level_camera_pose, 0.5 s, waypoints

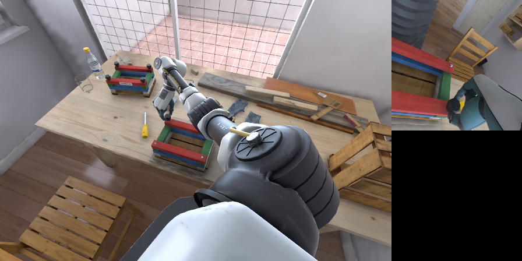R -136 625 538, 0 100 0, -63 0 -77, 14, tips 14 26 124, 15 65 125, 7 45 63, -10 43 56, -22 42 51. Base. Head -51 54. Camera 793, 0 81 59, 100 0 0
R466656385500600500437500423014t500500500i500500500m500500500r500500500l500500500 B500500500 E500500

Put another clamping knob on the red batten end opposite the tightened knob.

R466658385500600500408500460000t502518495i503482494r500499500l501499501
